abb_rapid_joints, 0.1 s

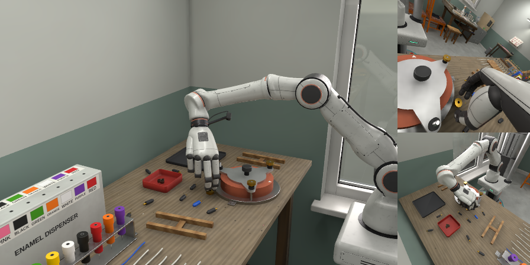R joints -6 42 65 -8 116 -163, 628 161 45, -1 0 -100, -60 80 1, 42, tips 21 35 177, 34 98 178, 9 98 178, -14 57 94, -30 56 84. Torso joints 353. Base. Camera 41 1217 648, 48 -81 -33, -86 -51 -1
MoveAbsJ [-5.7,41.6,64.6,-7.5,116.4,-163.0], vmax, fine, tool0;
g_MoveTo 41.9;
Set_thumb [21.0,34.9,176.5];
Set_index [33.6,98.2,177.8];
Set_middle [9.0,98.1,177.9];
Set_ring [-13.9,57.2,93.9];
Set_little [-30.1,55.6,84.5];
Set_torso [353.3];
Set_base [0.0,0.0,0.0];

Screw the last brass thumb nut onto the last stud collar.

MoveAbsJ [-6.0,41.3,67.5,-5.6,112.8,-162.1], vmax, fine, tool0;
Set_thumb [21.1,34.9,176.5];
Set_middle [8.9,98.7,177.9];
Set_ring [-14.0,57.3,93.7];
Set_little [-30.3,56.2,83.9];
Set_base [0.1,0.0,0.0];
